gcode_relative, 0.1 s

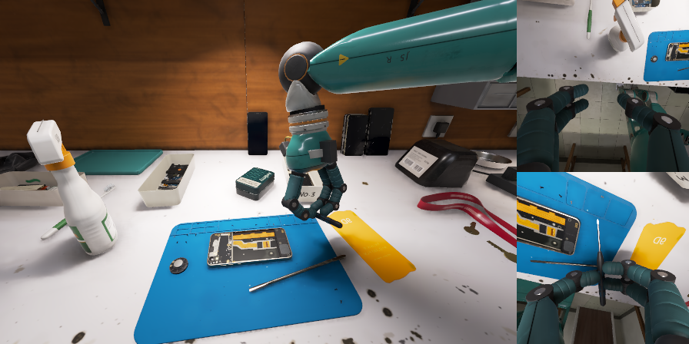R 457 -106 818, -24 -15 -96, 49 -87 1, 2, tips 0 -12 130, 12 8 131, -12 7 131. L 368 351 1055, 0 0 -100, 1 -100 0, 39, tips 0 29 145, 12 -28 147, -12 -28 147. Base. Head -1 29. Camera 199 -1 1046, 88 -1 -48, -1 -100 0

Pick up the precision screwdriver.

T1 G91 G1 X0.0 Y1.9 Z4.4 A-0.8 B1.9 C-3.6 S0.0
T2 G91 G1 X0.0 Y0.0 Z0.0 A0.0 B0.0 C0.0 S39.1
